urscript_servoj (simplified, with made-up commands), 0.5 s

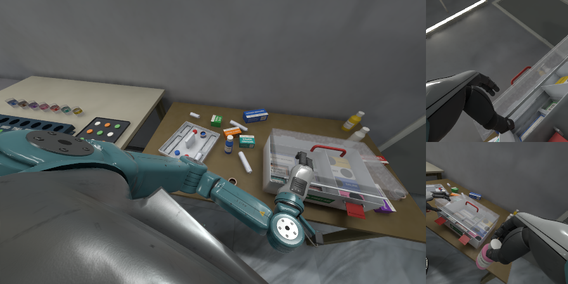R joints 85 58 -45 60 100 -95 -21, 530 -420 345, -24 27 -93, 85 53 -6, 20, tips 15 28 124, 21 63 126, 3 64 126. L joints 43 3 -84 101 -52 -99 81, 480 -27 174, 75 13 -64, -64 -11 -76, 69, tips 16 -3 124, 21 -87 125, 4 -87 125. Torso joints 302. Base. Camera 130 47 593, 50 40 -77, 62 -79 0
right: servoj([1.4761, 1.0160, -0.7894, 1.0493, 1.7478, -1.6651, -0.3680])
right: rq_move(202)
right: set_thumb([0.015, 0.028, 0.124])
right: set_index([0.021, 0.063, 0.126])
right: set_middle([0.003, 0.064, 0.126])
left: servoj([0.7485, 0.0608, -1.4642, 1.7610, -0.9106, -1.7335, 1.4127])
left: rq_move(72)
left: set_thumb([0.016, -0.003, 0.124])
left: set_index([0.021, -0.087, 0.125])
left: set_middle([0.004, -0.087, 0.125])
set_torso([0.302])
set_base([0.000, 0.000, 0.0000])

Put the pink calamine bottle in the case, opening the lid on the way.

right: servoj([1.4778, 1.0152, -0.7897, 1.0487, 1.7470, -1.6663, -0.3673])
right: rq_move(242)
right: set_thumb([0.015, 0.036, 0.123])
right: set_index([0.021, 0.060, 0.125])
right: set_middle([0.004, 0.059, 0.124])
left: servoj([0.9055, 0.0669, -1.2496, 1.9141, -0.6562, -1.7626, 1.1742])
left: rq_move(86)
left: set_thumb([0.014, -0.009, 0.124])
left: set_index([0.021, -0.088, 0.125])
left: set_middle([0.004, -0.086, 0.125])
set_base([0.000, 0.000, 0.0005])
